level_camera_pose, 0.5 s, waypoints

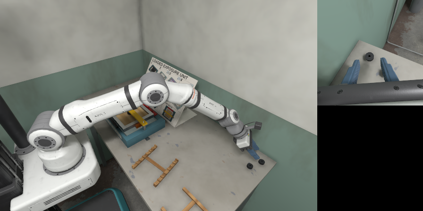R 441 668 509, 65 71 -27, -38 0 -93, 44. Base. Camera 735, -1 61 79, 100 1 0
R610667377565571473462500407044 B500500500

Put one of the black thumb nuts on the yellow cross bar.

R610667377564572473461500408044 B505500500
